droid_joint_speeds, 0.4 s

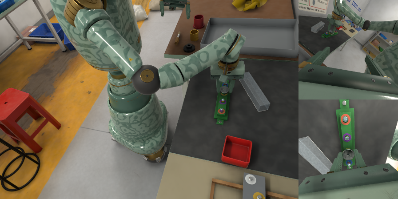R joints 53 39 -49 84 97 -118 165, 518 -290 47, -1 0 -100, -100 6 1, 35. L joints 54 62 -75 132 121 -24 147, 334 48 199, 7 -96 -28, -94 -15 31, 110. Torso joints 346. Base. Camera 398 -884 682, -20 64 -74, 98 10 -18

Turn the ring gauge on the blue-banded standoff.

[0.01, 0.00, -0.01, 0.00, 0.00, -0.01, 0.02, 0.58, 0.00, 0.00, 0.00, 0.00, 0.00, 0.00, 0.00, 0.00, 0.000, 0.000, 0.000, 0.000]
